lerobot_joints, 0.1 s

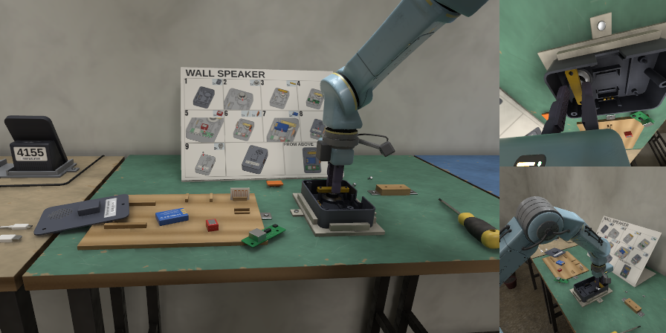R joints 30 46 26 92 -41 57 -84, 605 -132 845, -1 -1 -100, -97 25 1, 21. Torso joints 457. Base. Camera 79 264 1091, 89 -34 -31, -35 -94 3
{"j1.pos": 29.8, "j2.pos": 45.8, "j3.pos": 25.9, "j4.pos": 91.8, "j5.pos": -40.6, "j6.pos": 57.0, "j7.pos": -84.2, "grip.pos": 29, "t1.pos": 457.0, "forward.pos": 0.0, "left.pos": 0.0, "turn_left.pos": 0.0}

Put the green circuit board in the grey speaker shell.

{"j1.pos": 29.8, "j2.pos": 43.6, "j3.pos": 26.2, "j4.pos": 91.7, "j5.pos": -39.8, "j6.pos": 59.3, "j7.pos": -84.3, "grip.pos": 28, "t1.pos": 457.1, "forward.pos": -0.2, "left.pos": 0.1, "turn_left.pos": 0.0}
